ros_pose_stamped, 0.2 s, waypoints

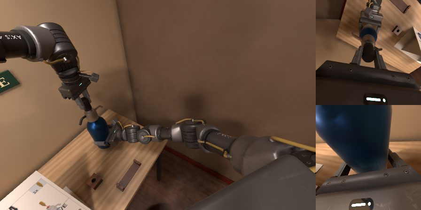R 638 94 75, 52 80 -31, 84 -55 0, 96. L 636 91 320, -1 0 -100, -82 57 0, 32. Base. Camera 125 -32 742, 65 -27 -71, -39 -92 0
right_pose: {position: {x: 0.6381, y: 0.0945, z: 0.0746}, orientation: {x: -0.712, y: -0.383, z: -0.518, w: 0.281}}
right_gripper: {position: 0.0956}
left_pose: {position: {x: 0.6360, y: 0.0912, z: 0.3200}, orientation: {x: 0.461, y: -0.887, z: 0.000, w: 0.003}}
left_gripper: {position: 0.0316}
base: {forward: 0.0000, left: 0.0000, turn_left: 0.000}

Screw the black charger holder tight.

right_pose: {position: {x: 0.6383, y: 0.0945, z: 0.0747}, orientation: {x: -0.712, y: -0.382, z: -0.518, w: 0.281}}
right_gripper: {position: 0.0856}
left_pose: {position: {x: 0.6361, y: 0.0912, z: 0.3199}, orientation: {x: 0.454, y: -0.891, z: 0.000, w: 0.003}}
left_gripper: {position: 0.0004}
base: {forward: 0.0002, left: 0.0000, turn_left: 0.000}
